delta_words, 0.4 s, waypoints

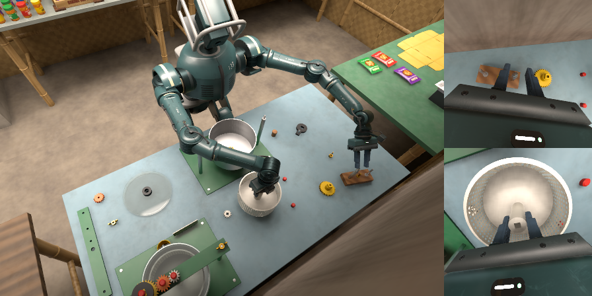R 203 959 413, 0 100 0, 85 1 52, 31. L 656 918 530, 12 71 -69, -98 -1 -18, 33. Base. Camera 1061, 4 84 55, 100 -5 0

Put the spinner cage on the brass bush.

R left 9 up 143 away 17 close 30 L right 0
